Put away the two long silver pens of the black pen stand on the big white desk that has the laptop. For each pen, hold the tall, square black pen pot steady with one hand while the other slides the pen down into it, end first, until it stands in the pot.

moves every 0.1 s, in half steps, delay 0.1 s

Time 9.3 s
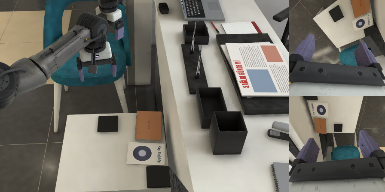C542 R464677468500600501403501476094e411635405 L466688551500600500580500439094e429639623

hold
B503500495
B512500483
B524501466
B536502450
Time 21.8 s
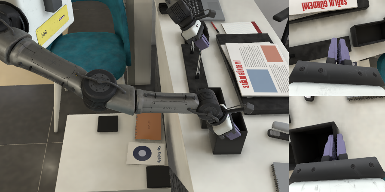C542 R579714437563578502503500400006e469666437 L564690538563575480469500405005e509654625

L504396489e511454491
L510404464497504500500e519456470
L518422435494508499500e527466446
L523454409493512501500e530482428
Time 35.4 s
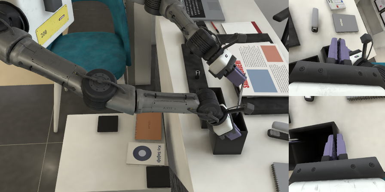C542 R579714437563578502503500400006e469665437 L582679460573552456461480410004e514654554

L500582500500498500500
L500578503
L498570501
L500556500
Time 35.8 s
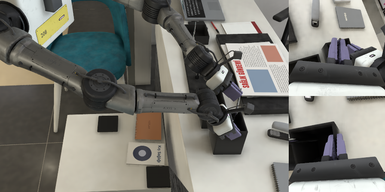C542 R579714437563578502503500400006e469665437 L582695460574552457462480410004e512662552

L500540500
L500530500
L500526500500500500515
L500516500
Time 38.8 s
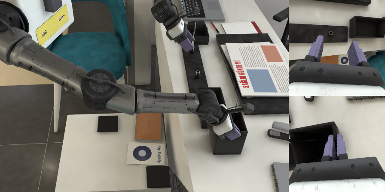C542 R579714437563578502503500400006e469665437 L548694546562577485489490401058e503654635

L475504618508488514500
L477504617508488514500
L476504612508490514500
L477502604509490511500
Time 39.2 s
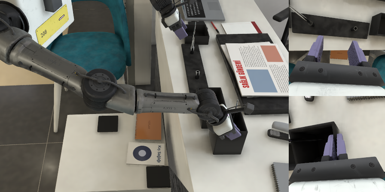C542 R579714437563578502503500400006e469665437 L543695570555583495498495400058e489649652

L483500582507492509500
L489500557505494506500
L494500528
hold
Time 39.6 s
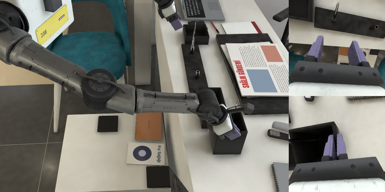C542 R579714437563578502503500400006e469665437 L539695585550586501503499400058e481646659

hold
hold
L516502501500500497470
L534506501501500492500
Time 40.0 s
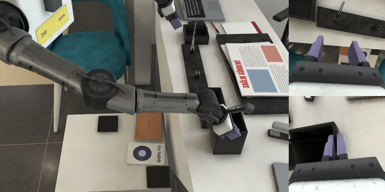C542 R579714437563578502503500400006e469665437 L540695586551586501503499400058e481646659

L557510501502500486500
L570512502501500482500
L571510503501500479500
L564508504501500479500e518506484
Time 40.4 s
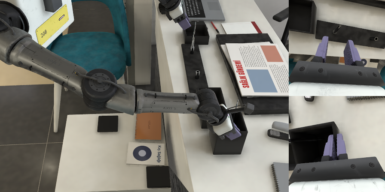C542 R579714437563578502503500400006e469665437 L553697586560580502503500400030e485649656

L550510502
L537512502
L526514500499500498500
L521512501499500498472
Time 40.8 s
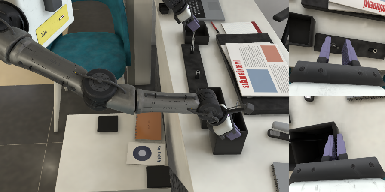C542 R579714437563578502503500400006e469665437 L561700587565576502503500400028e487650653

L513508500
L506504501
L502502499
hold
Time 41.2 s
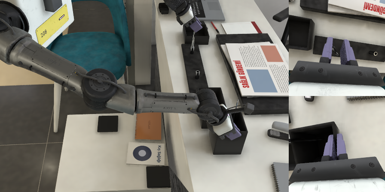C542 R579714437563578502503500400006e469665437 L563701587565576502503500400012e488650653

hold
hold
hold
L500484500
L500464500
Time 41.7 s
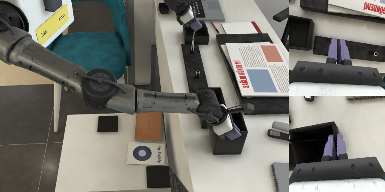C542 R579714437563578502503500400006e469665437 L563701587565576502503500400005e488650653

L500440500500500500500
L500424500
L500406497
L501398492
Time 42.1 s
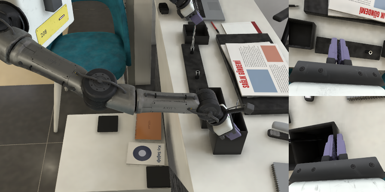C542 R579714437563578502503500400006e469665437 L563688587565576502503500400005e488646654

L504404466500504500500e522474483
L506424439499508498500e539476465
L508454410496514498500
L510480393495518496500
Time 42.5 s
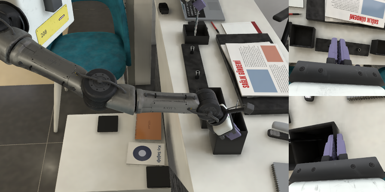C542 R579714437563578502503500400006e469665437 L564670578566575499499499400004e494642648

L512494385495520496500
L510498383495520496500
L509500384493520498500
L509500384493520498500e544504430
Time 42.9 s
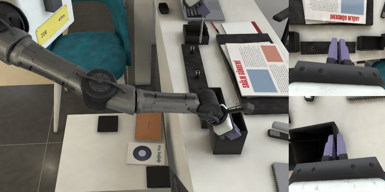C542 R579714437563578502503500400006e469665437 L566669555566574487485496401004e505644634

L510500386495520496500
L510498386495518496500
L509500384495518496500
L509498384495518496500
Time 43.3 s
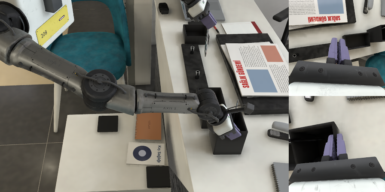C542 R579714437563578502503500400006e469666437 L568669531565572475472492404004e513645617

L509498384495520496500e526502419
L507498385493520498500e521500420
L507500385492520496500e520502411
L509500384495520496500e514506413
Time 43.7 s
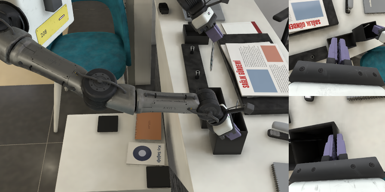C542 R579714437563578502502500400006e469666437 L570669507562570464459489410004e518646599

L510498386494522495500e510506411
L508498387492524496500e505504415
L508500387493518498500e500504406
L510500386496512498500e494500398
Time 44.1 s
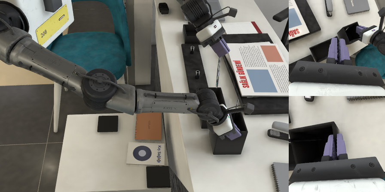C542 R579714437563578502503500400006e469665437 L572669484557566451445487418004e520647580

L509502391498510497500e490496396
L511502403498510497500
L508502425496510498500
L505502448
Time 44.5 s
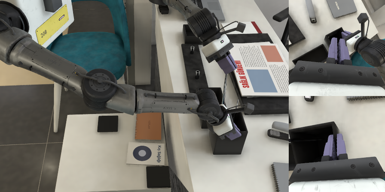C542 R579714437563578502502500400006e469665437 L574669462554565446439486422004e517647561

L504502476499502498500
hold
hold
L501500502
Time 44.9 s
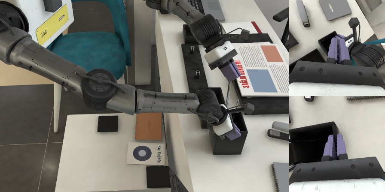C542 R579714437563578502503500400006e469665437 L574669457553564444437485423004e516647557

L500502500
L500514500
L500530500
L500554500
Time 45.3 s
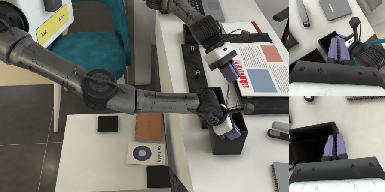C542 R579714437563578502503500400006e469665437 L574672457553564444437485423004e516648557

L500570500500502500500
L500582500
L501582502e493538498
L500578500e492534496
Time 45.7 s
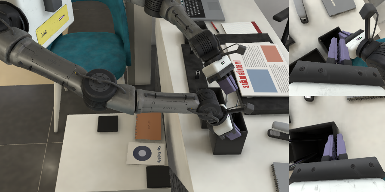C542 R579714437563578502503500400006e469665437 L574688457553564444437485424004e515657557

L501572502e491532495
L499554498
L500540500
L500530500
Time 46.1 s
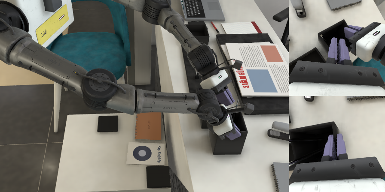C542 R579714437563578502503500400006e469665437 L574700457553564444437485424004e513662555

L501526502500500500514
L500516500
hold
hold
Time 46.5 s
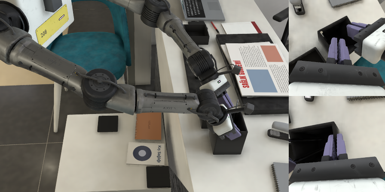C542 R579714437563578502503500400006e469665437 L575703457553564444437485424004e512664555

hold
hold
hold
hold
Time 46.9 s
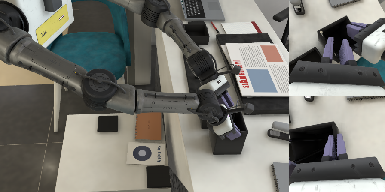C542 R579714437563578502503500400006e469665437 L575703457553564444437485424018e512664555

R500500500500500500526 L492490509
L484480518
L475466530
L465458540500500500540
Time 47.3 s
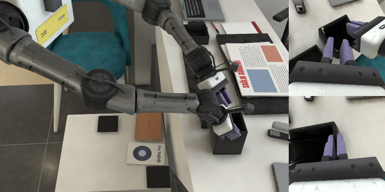C542 R579714437563578502503500400014e469665437 L571699460553564444437485424018e514663561

L459452552500500500540
R498498501 L460452562500500500540e519478579
R490488500 L464454564501500502540
R479474499500500500540 L467458561501500502540
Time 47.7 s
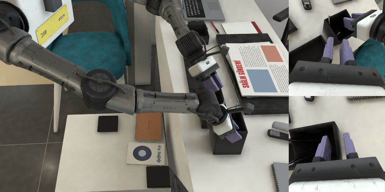C542 R578713437563578502502500400032e469665435 L563690472553564444437486424024e518660577

R466458496500500500540 L473468546498500501540
R456446499500500500540 L481478530498500501540
R449438499500500500540 L491490515500500500540
R449436499500500500536 L498496504500500500540
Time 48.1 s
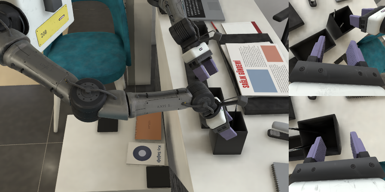C542 R570703437563578501502500400068e461663420 L559685480553564444437485424060e518658585

R458446498 L500500500500500500534
R472460499
R486480501
hold
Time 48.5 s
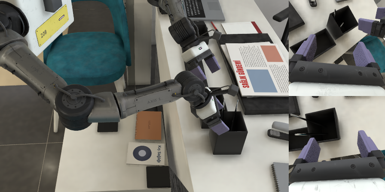C542 R563695437563578501502500400094e456661413 L559685480553564444437485424094e518658586

hold
hold
hold
hold
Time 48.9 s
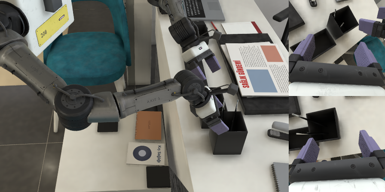C542 R563695437563578501502500400094e456661413 L559685480553564444437485424094e518658586

hold
hold
hold
hold
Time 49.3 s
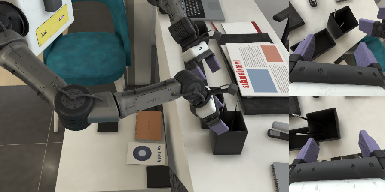C542 R563695437563578501502500400094e456661413 L559685480553564444437485424094e518658585

done
